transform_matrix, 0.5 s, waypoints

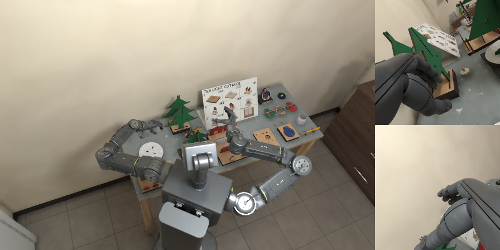R 430 33 1355, 35 92 -20, 94 -34 5, 81, tips 13 -10 103, 18 89 104, 3 90 105, -11 90 102, -24 88 86. L 469 399 945, 23 -33 -91, -78 50 -38, 31, tips 13 -18 105, 17 -61 105, 3 -61 105, -10 -62 102, -23 -64 92. Base. Camera -457 -94 2436, 56 18 -80, 38 -93 5
right matrix: 0.024 0.938 0.347 0.430 0.208 -0.344 0.915 0.033 0.978 0.050 -0.204 1.355; gripper: 0.081; thumb: 0.013 -0.010 0.103; index: 0.018 0.089 0.104; middle: 0.003 0.090 0.105; ring: -0.011 0.090 0.102; little: -0.024 0.088 0.086
left matrix: -0.580 -0.781 0.231 0.469 -0.802 0.496 -0.334 0.399 0.146 -0.379 -0.914 0.945; gripper: 0.031; thumb: 0.013 -0.018 0.105; index: 0.017 -0.061 0.105; middle: 0.003 -0.061 0.105; ring: -0.010 -0.062 0.102; little: -0.023 -0.064 0.092
base: 0.000 0.000 0.000

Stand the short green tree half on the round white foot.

right matrix: 0.023 0.937 0.347 0.430 0.208 -0.344 0.916 0.033 0.978 0.051 -0.203 1.355
left matrix: -0.063 -0.938 0.342 0.520 -0.880 -0.110 -0.462 0.368 0.471 -0.330 -0.818 1.031; gripper: 0.032; index: 0.017 -0.062 0.105; middle: 0.003 -0.061 0.106; ring: -0.011 -0.062 0.102
